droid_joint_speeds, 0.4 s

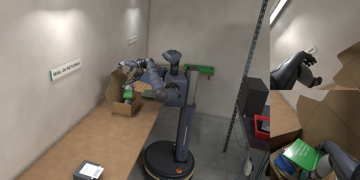R joints 104 30 -90 125 66 -89 91, 453 -35 966, 1 1 -100, 100 9 1, 76, tips 15 1 125, 21 95 127, 4 91 125, -12 91 121, -28 103 103. L joints 138 64 -85 127 72 -75 61, 466 205 1252, 60 -8 -79, -79 11 -61, 50, tips 15 -14 125, 21 -79 126, 4 -80 125, -12 -80 122, -27 -82 109. Torso joints 589. Base. Camera 262 1638 1742, 7 -91 -41, -100 -9 3

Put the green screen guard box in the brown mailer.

[-0.01, -0.35, -0.11, -0.23, -0.02, -0.19, 0.46, 0.36, 0.000, 0.000, 0.000, 0.000, 0.000, 0.000, 0.000, 0.000, 0.000, 0.000, 0.000, 0.000, 0.000, 0.000, 0.000, 0.00, -0.01, 0.00, 0.00, 0.00, -0.01, 0.00, 0.48, 0.000, 0.000, 0.000, 0.000, 0.000, 0.000, 0.000, 0.000, 0.000, 0.000, 0.000, 0.000, 0.000, 0.000, 0.000, -0.001, 0.000, 0.000, 0.000]
